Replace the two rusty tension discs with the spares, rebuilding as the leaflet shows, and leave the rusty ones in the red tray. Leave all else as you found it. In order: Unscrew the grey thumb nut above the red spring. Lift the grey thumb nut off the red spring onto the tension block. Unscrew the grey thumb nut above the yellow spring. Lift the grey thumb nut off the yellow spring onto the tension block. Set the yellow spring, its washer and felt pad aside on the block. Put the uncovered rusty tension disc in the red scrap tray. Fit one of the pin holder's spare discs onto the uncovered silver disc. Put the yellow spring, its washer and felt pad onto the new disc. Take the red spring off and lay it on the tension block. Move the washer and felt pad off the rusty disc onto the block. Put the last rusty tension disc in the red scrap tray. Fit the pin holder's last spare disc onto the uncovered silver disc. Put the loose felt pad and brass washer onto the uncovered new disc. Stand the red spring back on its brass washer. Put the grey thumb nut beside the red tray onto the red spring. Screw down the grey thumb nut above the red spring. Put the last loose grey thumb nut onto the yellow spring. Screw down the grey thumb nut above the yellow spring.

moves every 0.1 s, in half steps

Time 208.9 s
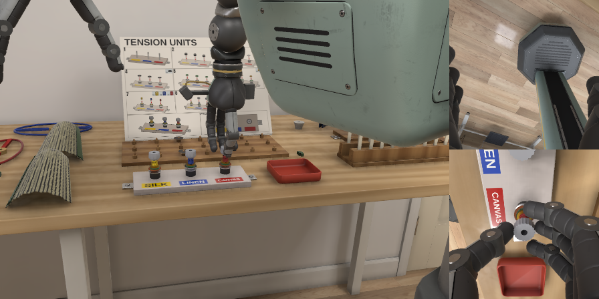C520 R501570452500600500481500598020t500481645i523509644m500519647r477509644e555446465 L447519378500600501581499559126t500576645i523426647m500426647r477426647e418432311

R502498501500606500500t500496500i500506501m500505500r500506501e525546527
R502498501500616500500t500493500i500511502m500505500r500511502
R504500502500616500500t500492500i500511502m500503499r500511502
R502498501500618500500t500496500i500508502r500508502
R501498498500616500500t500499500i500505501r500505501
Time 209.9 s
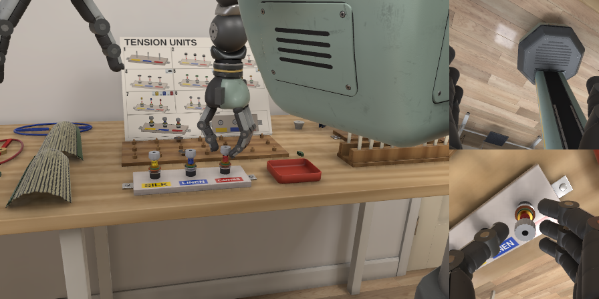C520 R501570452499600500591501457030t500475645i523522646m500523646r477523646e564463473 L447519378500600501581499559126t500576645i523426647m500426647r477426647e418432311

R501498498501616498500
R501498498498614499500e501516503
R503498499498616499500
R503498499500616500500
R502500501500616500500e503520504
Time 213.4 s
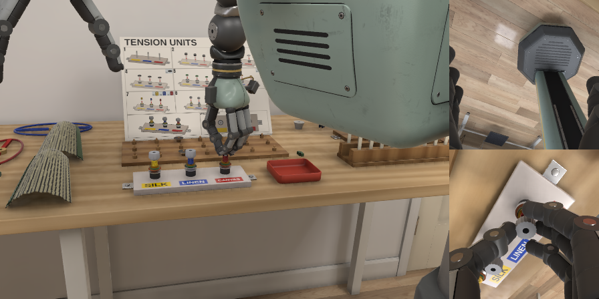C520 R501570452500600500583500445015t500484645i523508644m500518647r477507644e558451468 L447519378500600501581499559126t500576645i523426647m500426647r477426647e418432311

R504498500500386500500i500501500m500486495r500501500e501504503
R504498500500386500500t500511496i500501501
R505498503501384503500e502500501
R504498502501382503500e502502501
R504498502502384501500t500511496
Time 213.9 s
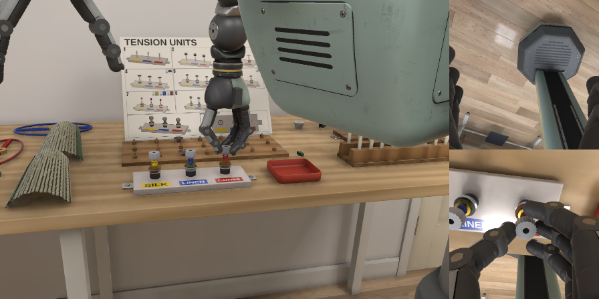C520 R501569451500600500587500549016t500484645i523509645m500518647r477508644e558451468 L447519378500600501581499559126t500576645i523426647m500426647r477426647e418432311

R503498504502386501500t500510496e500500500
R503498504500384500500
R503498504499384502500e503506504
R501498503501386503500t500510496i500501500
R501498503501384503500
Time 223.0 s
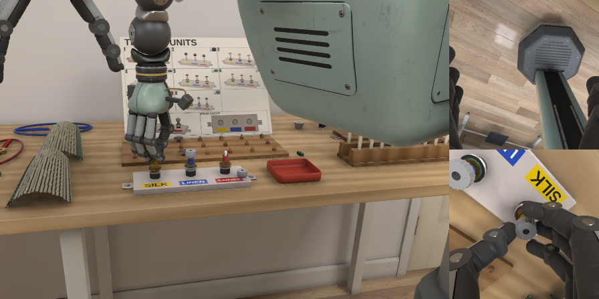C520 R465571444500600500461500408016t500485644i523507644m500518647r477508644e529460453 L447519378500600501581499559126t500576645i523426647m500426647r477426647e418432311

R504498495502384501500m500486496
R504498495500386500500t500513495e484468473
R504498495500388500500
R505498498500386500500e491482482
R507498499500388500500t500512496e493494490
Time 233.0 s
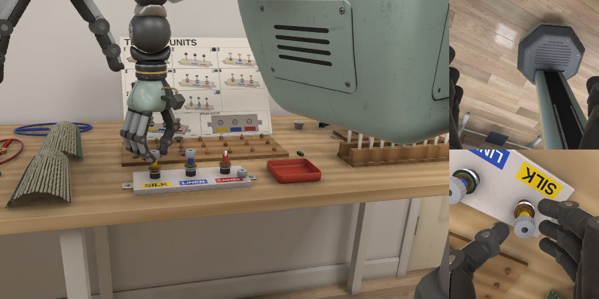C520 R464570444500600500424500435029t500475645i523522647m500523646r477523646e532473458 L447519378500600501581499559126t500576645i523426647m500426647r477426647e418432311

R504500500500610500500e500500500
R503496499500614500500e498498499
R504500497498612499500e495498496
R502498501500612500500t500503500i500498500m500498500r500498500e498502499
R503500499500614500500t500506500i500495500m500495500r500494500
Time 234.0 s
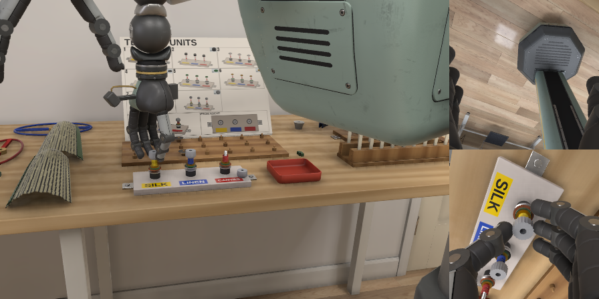C520 R465570444500600500433500574019t500480646i523515647m500517647r477515647e533476459 L447519378500600501581499559126t500576645i523426647m500426647r477426647e418432311

R500498500502484501500t500514495i500496498m500494498r500496498e494480495
R502498501502440501500t500517493i500494497m500492497r500494497e488460488
R502498501499402502500e492456489
R500498500499386502500i500496499m500490497
R499498502501384503500i500498500r500498500
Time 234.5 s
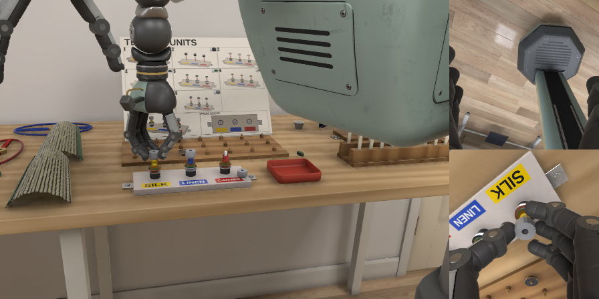C520 R465570443500600500402500521016t500484644i523509644m500518646r477510644e531468457 L447519378500600501581499559126t500576645i523426647m500426647r477426647e418432311

R500498500501382503500
R500498500500382500500t500514495m500488496
R499498497500380500500
R499498497500380500500m500487496
R502498496499382502500e486466478
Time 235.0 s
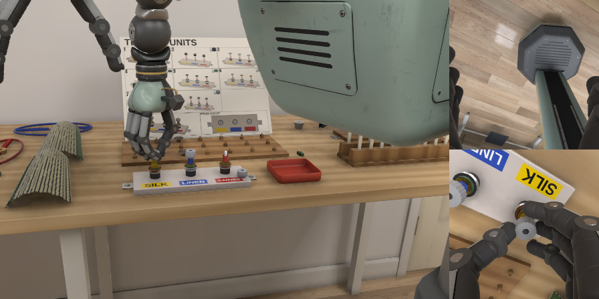C520 R465570444500600500438500421016t500484644i523508644m500518647r477508644e529461454 L447519378500600501581499559126t500576645i523426647m500426647r477426647e418432311

R502498496499384502500i500499500r500499500
R504498497500382500500
R504498497502382501500e485466471
R504498495499386502500m500485495
R506498496500386500500
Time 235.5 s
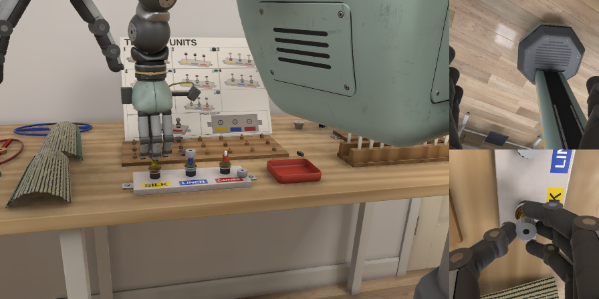C520 R464570444500600500542500409016t500484645i523508644m500518647r477508644e526451447 L447519378500600501581499559126t500576645i523426647m500426647r477426647e418432311

R505500498500386500500e494492489
R505498498499388502500e499504502
R507498499499390502500e502506505
R506500501502388501500e499504502
R506498501502388501500e498502499
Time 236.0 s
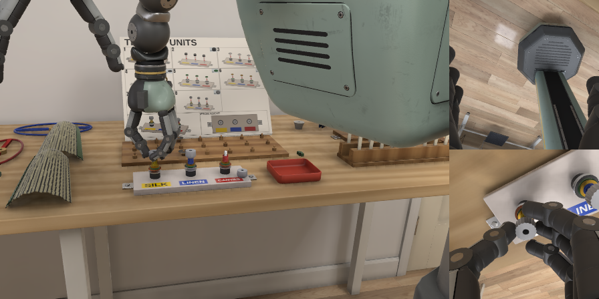C520 R464570443500600500600500494016t500484645i523507644m500518647r477508644e525450446 L447519378500600501581499559126t500576645i523426647m500426647r477426647e418432311

R506498501500388500500e498502499
R505498503499388502500e499506502
R505500503501388503500e501504503
R505498504501388503500t500512495m500486495e499498497
R505498504502390501500e495500496
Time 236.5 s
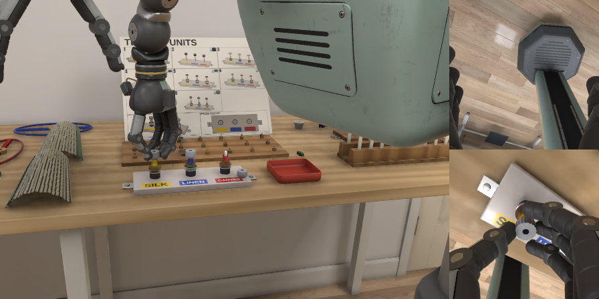C520 R465570443500600500554500584016t500484645i523507644m500518647r477508644e525449445 L447519378500600501581499559126t500576645i523426647m500426647r477426647e418432311

R505498504502388501500t500506498m500493498e495500496
R503498504499388502500t500501500m500500501e497500496
R503498504499410502500t500499500i500501500m500501500r500501500
R503500504500454500500
R503500504500510500500t500500499i500502500m500501499r500502500e504518515
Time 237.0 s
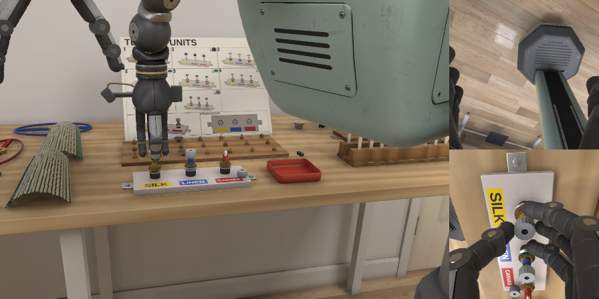C520 R465570443500600500473500596019t500482645i523508644m500519647r477508644e525448444 L447519378500600501581499559126t500576645i523426647m500426647r477426647e418432311

R502498501500568500500t500500499i500502500m500502500r500502500e518544542
R502498501500606500500t500496499i500506500m500505500r500506500e520560547
R503498504500616500500t500493500i500511502m500506500r500511502
R502498501501618498500t500492500i500511502m500503500r500511502
R501498498501618498500t500495500i500509502r500508502
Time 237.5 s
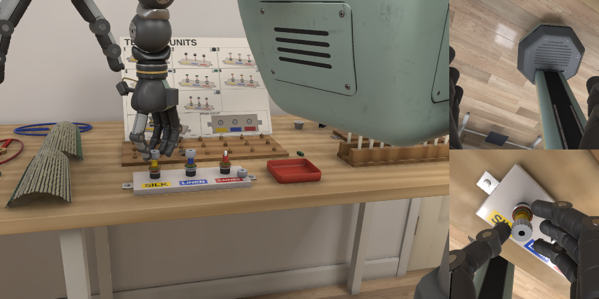C520 R465570444500600500560500580030t500476645i523518645m500524647r477518645e529460453 L447519378500600501581499559126t500576645i523426647m500426647r477426647e418432311

R502498496500616500500t500499500m500499500r500505501
R503498499500618500500
R504500502501618498500e500524504
R504500500501614498500t500501500
R503498499500614500500
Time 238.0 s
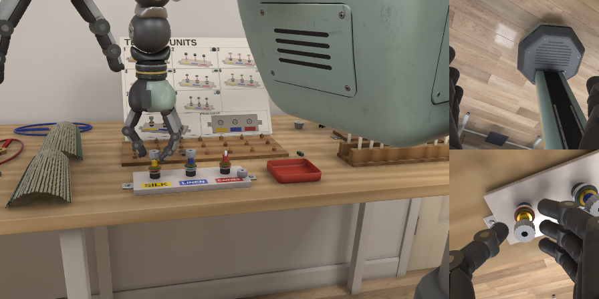C520 R465570444500600500599500484031t500475645i523522646m500523647r477522646e531468457 L447519378500600501581499559126t500576645i523426647m500426647r477426647e418432311

R501498498500616500500
R503498499500614500500e501520503
R503498499500614500500e498508499
R503498499498612499500e495496496
R503500499498612499500
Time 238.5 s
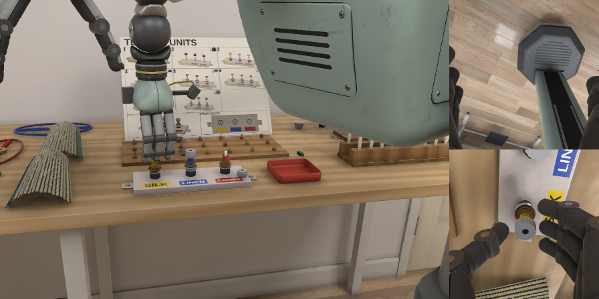C520 R465570444500600500531500405030t500475645i523522646m500523647r477522646e532472458 L447519378500600501581499559126t500576645i523426647m500426647r477426647e418432311

R503498499500612500500e498506499
R503498499500612500500e495496496
R502498501500610500500e495498496
R503500499498612499500e498504499
R503498499498612499500e498502499
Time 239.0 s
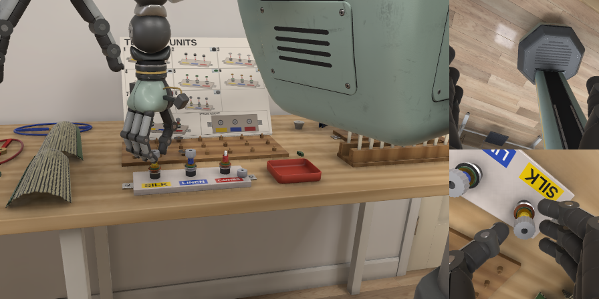C520 R465570444500600500432500427030t500475645i523522646m500523647r477522646e532472458 L447519378500600501581499559126t500576645i523426647m500426647r477426647e418431311

R504498500500612500500e500506500
R503498499500610500500e497496496
R503498499500612500500e495498496
R503496499500612500500m500499499e495502496
R503498499498614499500t500504500i500497500m500495499r500497500
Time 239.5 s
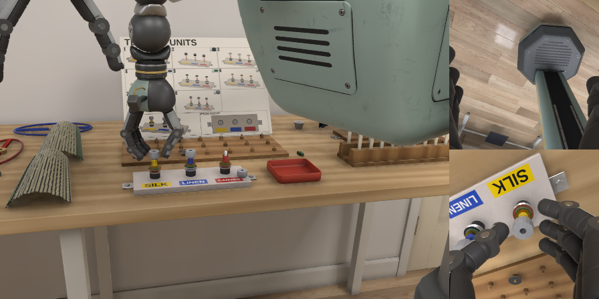C520 R465570444500600500403500524030t500475645i523522646m500523647r477522646e532472458 L447519378500600501581499559126t500576645i523426647m500426647r477426647e418432311

R503500499498616499500t500507500i500493500m500495500r500493500e501522503
R504498502500580500500t500505500i500496500r500491500
R504498500500534500500t500505500i500496500m500496500r500496500
Rt500499500i500496500m500495500r500496500
Rt500499500m500495500
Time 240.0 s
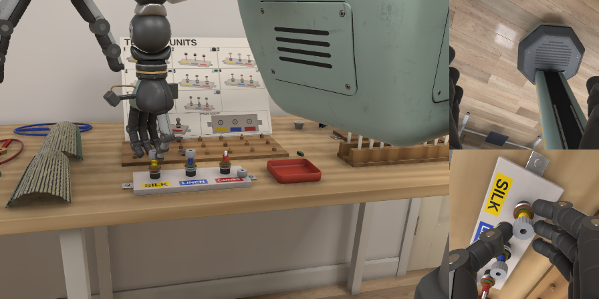C520 R465570443500600500433500574019t500480645i523516646m500517647r477515646e533475459 L447519378500600501581499559126t500576645i523426647m500426647r477426647e418432311

Rt500504499i500499500m500499500r500499500
R503500499502464501500t500511496i500498499m500496498r500497499e493474492
R503500499502416501500t500517494i500495498m500494497r500494498
R503498499500390500500t500516494m500492497e492464489
R502498501499386502500i500496498m500490496r500495498
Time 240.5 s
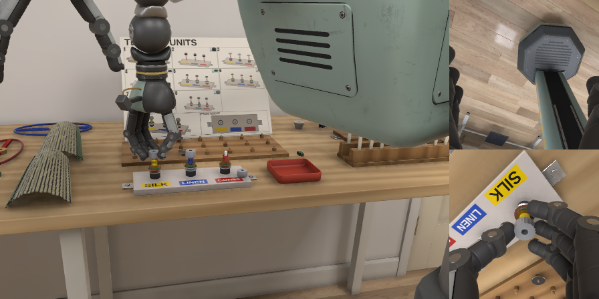C520 R465570443500600500405500530016t500483644i523511645m500517647r477509645e531469457 L447519378500600501581499559126t500576645i523426647m500426647r477426647e418432311

R499498502499388502500i500497499m500488496
R500498500499382502500
R500498500502382501500
R501498498502380501500r500499500
R501498498500382500500m500487496e488466479
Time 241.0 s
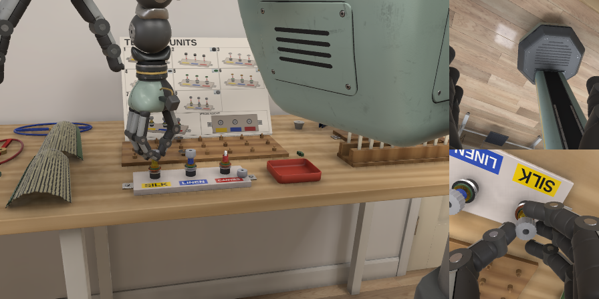C520 R465570444500600501430500429016t500484644i523508644m500518647r477507644e530461454 L447519378500600501581499559126t500576645i523426647m500426647r477426647e418432311

R501498498499382502500
R502498496499384502500
R504498497500382500500e484468473
R504498497500382500500
R504498497500386500500
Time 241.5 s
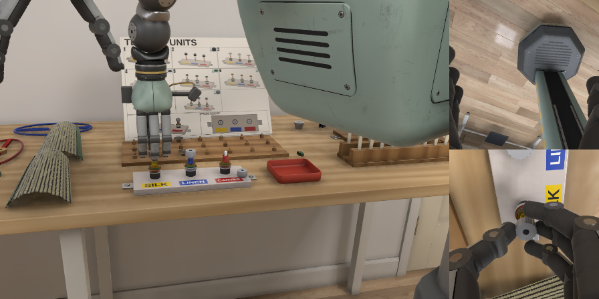C520 R464570444500600500533500406016t500484644i523508644m500518647r477506644e526452448 L447519378500600501581499559126t500576645i523426647m500426647r477426647e418432311

R505498498502388501500e493486486
R505498498501386503500e496496494
R507498499499390502500e500500500
R507498499500388500500e498502499
R506498501500388500500e497506501
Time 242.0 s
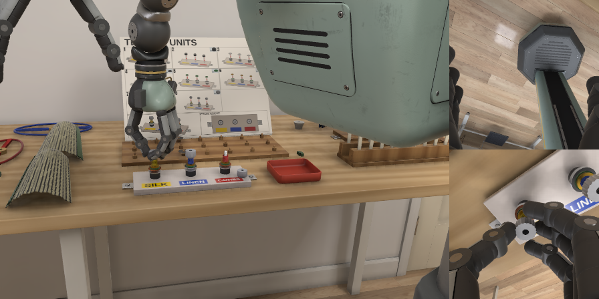C520 R464570443500600500598500482016t500484644i523508644m500518647r477506644e526449446 L447519378500600501581499559126t500576645i523426647m500426647r477426647e418432311

R506498501502386501500e499506502
R506498501501388503500e499504502
R505498503499390502500e497500496
R505498503500390500500e497500496
R505498503502390501500e496504498
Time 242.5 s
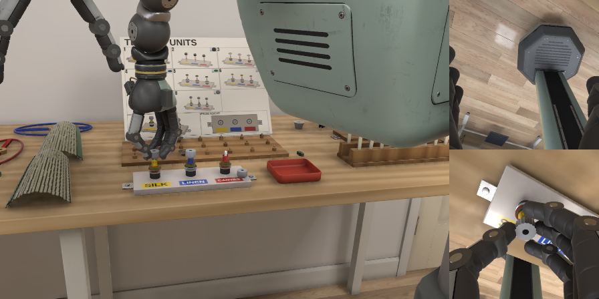C520 R464570443500600500563500578016t500484644i523508644m500518647r477506644e525449445 L447519378500600501581499559126t500576645i523426647m500426647r477426647e418432311

R505498504501388503500t500510497m500490497e498502499
R505498504499386502500t500503499m500496499
R503498504499390502500t500499500m500501500
R503498504502432501500i500501500r500501500
R502500501502486501500t500500499i500502500m500501500r500502500e498508504
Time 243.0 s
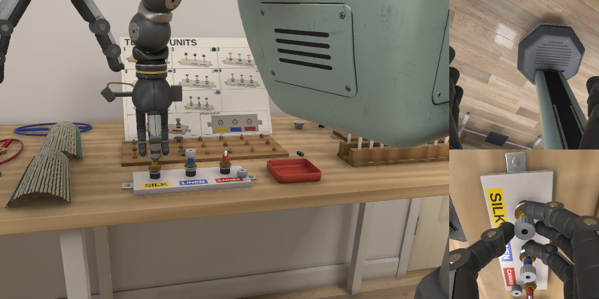C520 R465570443500600500474500597019t500482645i523508644m500519647r477506644e524446441 L447519378500600501581499559126t500576645i523426647m500426647r477426647e418432311

R500500500500546500500t500500499m500501500e517542543
R501498503500594500500t500498499i500504500m500503499r500504500e528570564
R505498504500614500500t500493500i500509501m500506499r500510501
R504498502500618500500t500492500i500510502m500504500r500512502
R502498496500620500500t500493500i500509502m500502500r500511502
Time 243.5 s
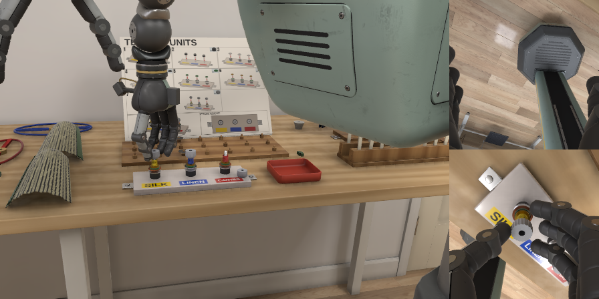C520 R465570444500600500551500586029t500476644i523516645m500523646r477515645e529458453 L447519378500600501581499559126t500576645i523426647m500426647r477426647e418432311

R502498496501618498500t500498501i500506502r500507502
R503498499501618498500m500499500r500504501
R502498501500618500500t500502501i500502501
R502500501500614500500t500502500e505524509
R503500499500614500500i500501500
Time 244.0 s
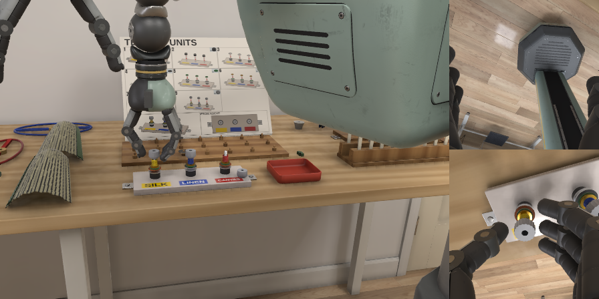C520 R465570444500600500600500492030t500475645i523522647m500523646r477522646e531467457 L447519378500600501581499559126t500576645i523426647m500426647r477426647e418432311

R501498498500616500500r500501500
R503498499498616499500
R503498499498614499500e498510499
R504500500500614500500e495496496
R503498499500612500500e495496496
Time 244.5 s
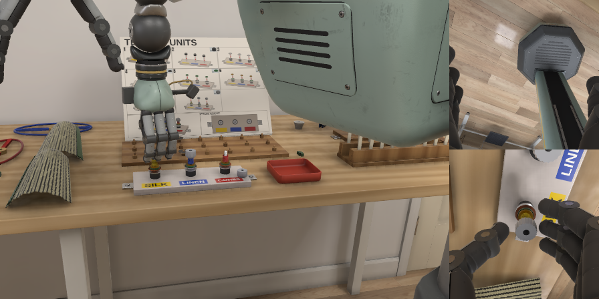C520 R465570444500600500539500408030t500475645i523523647m500523646r477523646e532471458 L447519378500600501581499559126t500576645i523426647m500426647r477426647e418431311

R503498499500610500500
R503498499500612500500e497502496
R502498501498612499500e497498496
R503496499498614499500e495496496
R503498499500612500500
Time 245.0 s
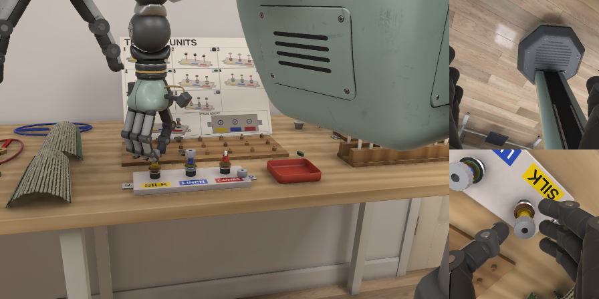C520 R465570444500600500438500421030t500475645i523523647m500523646r477523646e532472458 L447518378500600501581499559126t500576645i523426647m500426647r477426647e418432311

R503500499500612500500e498502499
R504500500498612499500e497492496
R502496501500612500500e495500496
R503498499500612500500e498506499
R503498499500614500500t500503500i500497500m500498500r500498500e498508499
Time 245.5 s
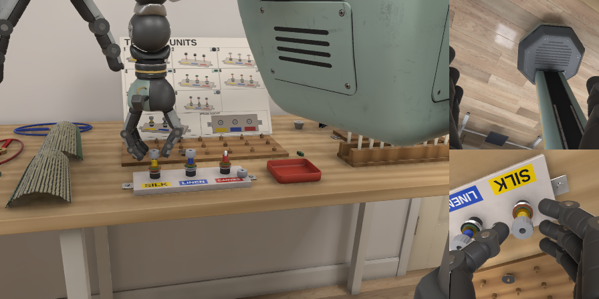C520 R464570444500600500401500516030t500475645i523523647m500523646r477523646e532472458 L447519378500600501581499559126t500576645i523426647m500426647r477426647e418431311

R504500500498614499500t500505500i500495500m500494500r500495500
R504498500500598500500t500505500m500491500r500491500
R503498499500554500500t500505500i500495500m500495500r500496500
Rt500505500i500495500m500495500r500496500
Rt500500499i500495500m500501500r500497500
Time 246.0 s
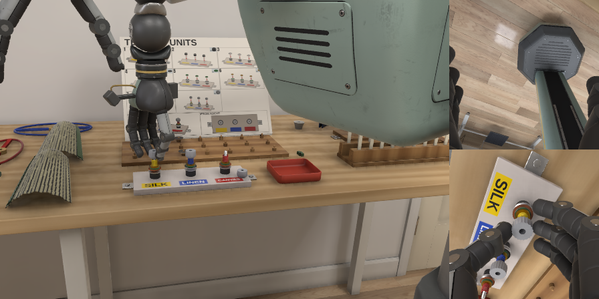C520 R465570444500600500433500574018t500480645i523517647m500516647r477516646e533476459 L447519378500600501581499559126t500576645i523426647m500426647r477426647e418432311

Rt500505498i500499499m500497499r500498499
R503500499500482500500t500511496i500497499m500494498r500496499e495474496
R503498499500436500500t500516494i500495498m500491497r500494498e490454489
R502496501502398501500i500495498m500491497
R502498501499388502500t500515494i500495498m500489496r500495498
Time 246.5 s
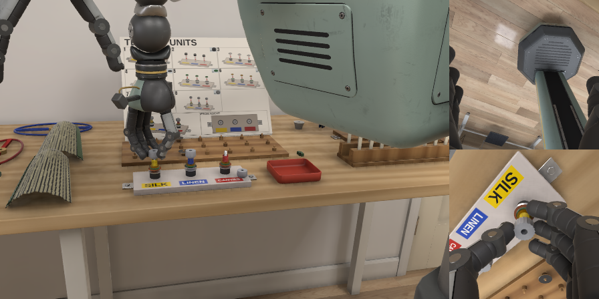C520 R465570443500600500408500539016t500483644i523511645m500517647r477510645e532469457 L447519378500600501581499559126t500576645i523426647m500426647r477426647e418432311

R502498501499386502500m500488496
R500496500499384502500
R500496500500380500500t500513495m500487496r500499500
R500498500502382501500m500486496e487466481
R501498498501380503500
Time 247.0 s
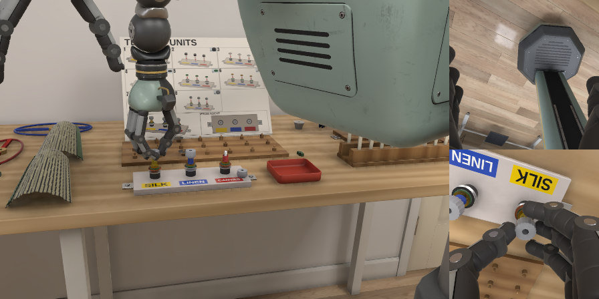C520 R465570444500600500424500435015t500484644i523508644m500517647r477507644e530461454 L447519378500600501581499559126t500576645i523426647m500426647r477426647e418432311

R501498498499382502500
R501498498500382500500e485466475
R503498499500382500500
R504498497500384500500
R504498497499384502500e487470472
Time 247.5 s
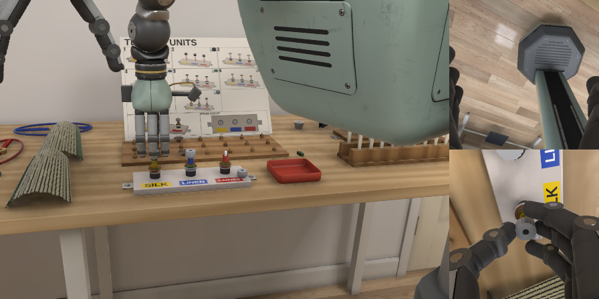C520 R464570444500600500524500403015t500484644i523508644m500517647r477507644e527453448 L447519378500600501581499559126t500576645i523426647m500426647r477426647e418432311

R505498498501386503500e489478477
R505498498502390501500t500513495i500499500m500485495r500499500e495494491
R504498500500388500500e496504498
R504498500499388502500e499504502
R504498500501388503500e500500500
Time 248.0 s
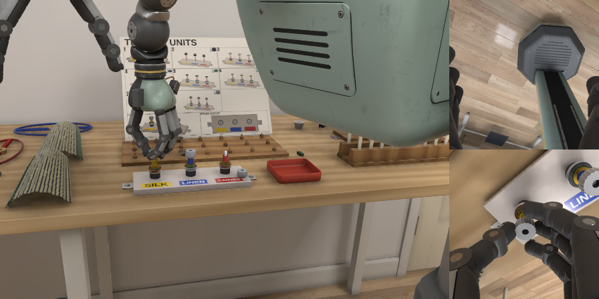C520 R464569443500600500597500474015t500484645i523507644m500517647r477506644e526449446 L447519378500600501581499559126t500576645i523426647m500426647r477426647e418432311

R506498501501388503500e497500496
R504498500502390501500t500511496e497500496
R504498502500388500500i500501501r500501501e496504498
R504498502500388500500t500510497e499506502
R505498503501390503500m500486495e499504502
